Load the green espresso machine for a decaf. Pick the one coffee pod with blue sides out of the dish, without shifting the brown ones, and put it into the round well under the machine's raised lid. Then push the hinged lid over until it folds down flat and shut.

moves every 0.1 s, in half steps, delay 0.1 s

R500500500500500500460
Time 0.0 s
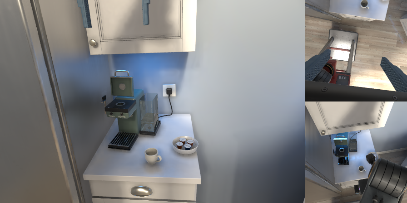C522 R480502375501600500600499491128e418473301

R503506503500500500460
R509518510499498498460
R518538522498496494500
R528560534500496492500
R539578543501494489460
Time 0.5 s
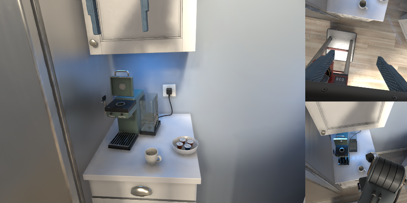C522 R484510379504600499600496493088e419473302

R544586548503492489460
R545590552503492489478
R546590554505492488500
R546592554507492488500
R546592554509492487500
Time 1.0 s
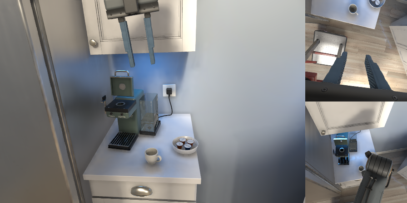C522 R496533392514599502599486500045e423473307

R544592554511492489500
R544590556514492492500
R544588554514492492500
R544590556515492494500
R542592557517492495500
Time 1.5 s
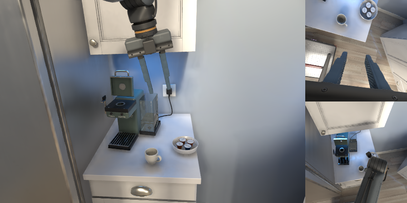C522 R507557407520597514598479506045e429474315

R544590556518492497500
R544590556518490499500
R542590557518490499500
R542590557519490501500
R540588557518490505500
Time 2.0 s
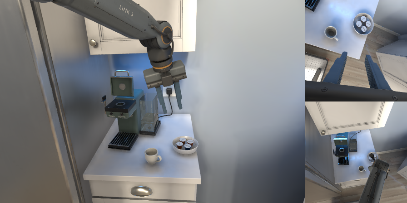C522 R518581422518594530597478511045e440477326

R542590555519490507500
R540590557519490509500
R540588557519490509500
R539588558518488512500
R538588556516488514500
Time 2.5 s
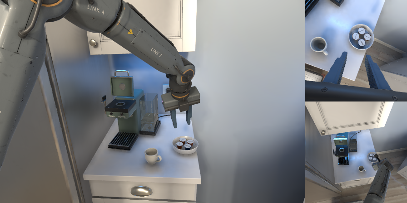C522 R528605436506589544597485518045e459488341

R538590556515488517500
R537586552513488517500
R532580549511488518500
R526562541508492514500
R518542528505494511500
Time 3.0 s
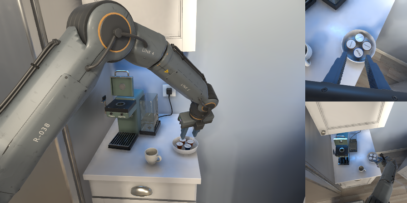C522 R536627449488585552596498526045e479508355

R508520514504496505500
hold
hold
hold
R501502502
R499508504
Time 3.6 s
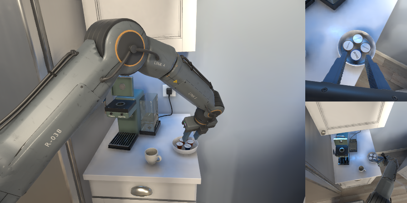C522 R537629450485583553596500528045e482512356

R498518509
R496532516500498500500
R494542522
R493540521500498500500
R493530514
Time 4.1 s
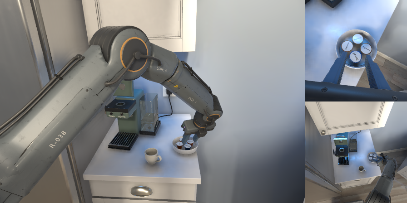C522 R537637454484584552596500529045e484517360

R499522511
R498520507
R499518504
R499514502
R499510502
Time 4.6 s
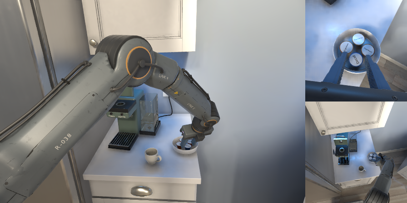C522 R536642456484583553596500529045e485520362

hold
hold
R500500500500500500497
hold
R500500500500500500496
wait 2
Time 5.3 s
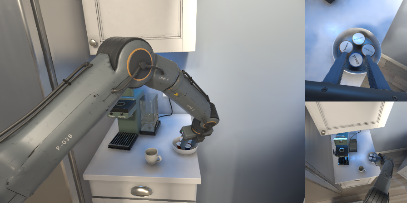C522 R536643457484583553596500529041e485521363

R500500500500500500497
hold
R500500500500500500497
hold
R500500500500500500497
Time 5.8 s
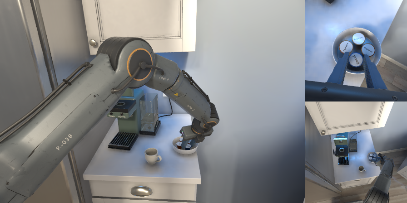C522 R536643457484583553596500529036e485521363

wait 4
R500486500
R498472501
R494452502
R486440504500502500500
R467428509500506500500
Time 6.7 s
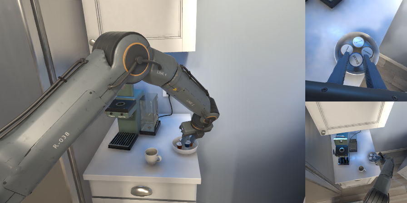C522 R535635457484583553596500529036e482515361

R448426514500510500500
R432428516500512500500
R426430518501512502500
R420430520499514502500
R421430521498514501500
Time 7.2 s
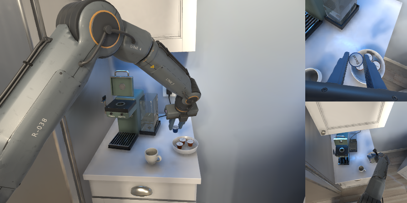C522 R518616461490583554598500518036e466500356

R419430522500514500500
R420432520500514500500
R420432520500514500500
R420430520499514502500
R420432520499514502500
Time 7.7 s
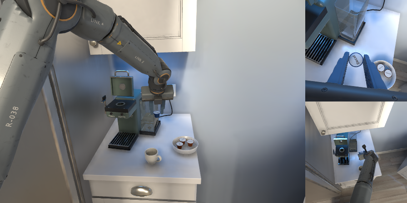C522 R497597467498583555600500505036e449488349

R421434521500514500500
R416442525500514500500
R410450527500514500500
R406462530501516502500
R405472532499516502500
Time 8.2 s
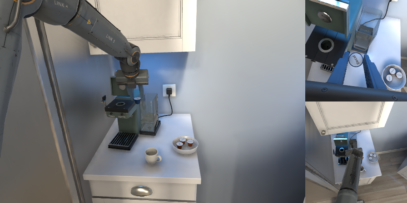C522 R474583474505583555600500491036e435482344

R409486533499514502500
R420496532500512500500
R442500522500510500500
R462500514501506502500
R483500507
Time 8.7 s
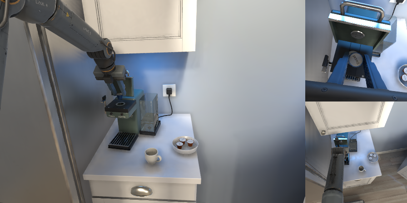C522 R456581480510583554598500481036e429482346

R495500504
R500500500500500500500
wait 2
R502508506
R505518509500502500500
R506526513
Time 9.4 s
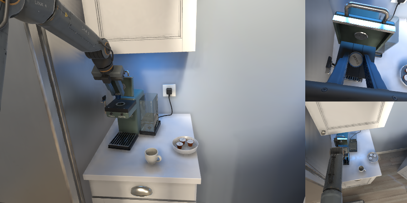C522 R456582481510583554598500481036e429483348

R506528513
R503528510
R501522504
R500520500
R502522499
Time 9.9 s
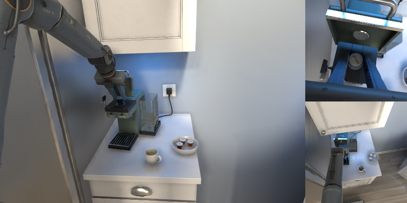C522 R456589484511583554598500480036e430485352

R500518500
R500514500500500500534
hold
hold
R500500500
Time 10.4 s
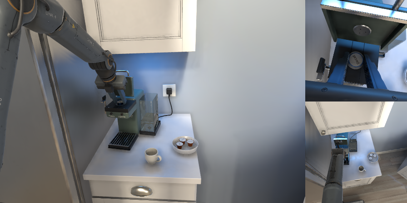C522 R456593484511583554598500480044e430486353

hold
hold
hold
hold
R503484495508502498500
R504466491514504496500
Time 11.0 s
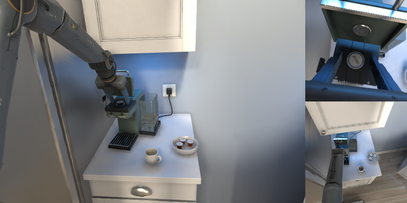C522 R457592484511582555598500480070e430485352

R503434487521506494500
R502410491527506493529
R499392496531504494500
R498390507531500494500
R502402524529500492500
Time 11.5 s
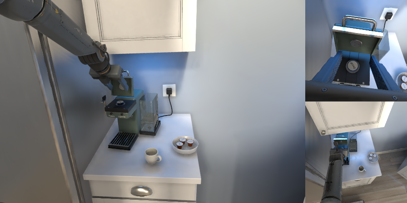C522 R457569482518566573597500476074e426478336

R507418542525500493500
R512454561515500496500
R516486566
R516512566502500499500
R516522558
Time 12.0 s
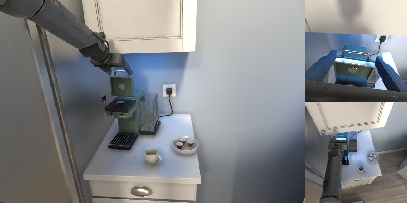C522 R459559497520556580597500476099e427481343

R512526544
R507526527
R500516500500500500500
R496512476498500501500
R489516453492500502500
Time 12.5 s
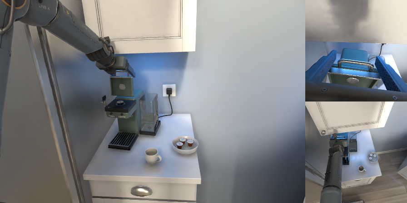C522 R461563501520556580597499477099e428483348

R486526442486500504500
R483534438485500506500
R483540438481500507500
R484542442479500506500
R485544446479500506497
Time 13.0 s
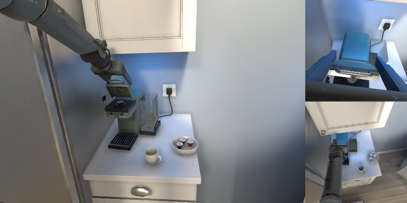C522 R457571486517568572597500476099e427480340

R492550455481500505500
R496556464481500505500
R500552477485500504500
R501542487488500503497
R502532493
